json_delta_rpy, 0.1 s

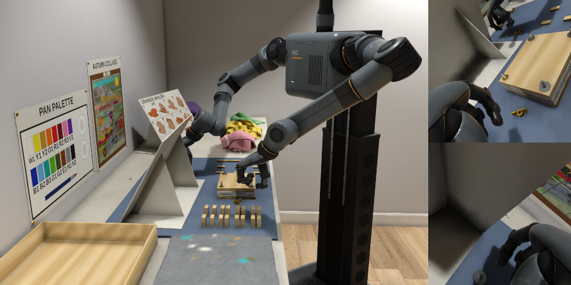R 540 -273 40, 0 -1 -100, 82 -57 0, 15, tips 17 24 107, 26 68 109, 6 43 75, -13 40 66. L 482 169 88, 1 0 -100, -47 88 0, 14, tips 17 -25 107, 26 -67 109, 6 -44 75, -13 -40 66. Base. Camera 1155 1179 557, -46 -85 -26, -88 48 -2

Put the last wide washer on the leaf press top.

{"right": {"position": {"x": 3.9, "y": 0.5, "z": -0.2}, "rotation": {"roll": 0.2, "pitch": -0.1, "yaw": -1.0}}, "left": {"grip": 0.15}}
